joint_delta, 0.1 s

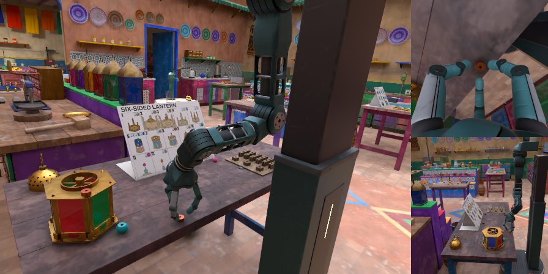R joints -86 -15 102 -40 -83 -94, 166 209 37, 0 0 -100, -100 -6 0, 39, tips 0 -28 153, 24 14 152, -24 14 153. Torso joints 799. Base. Camera -350 598 466, 70 -65 -29, -66 -75 6

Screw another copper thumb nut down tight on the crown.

R500505463497525522501t500500500i500500500m500500500 B500500500
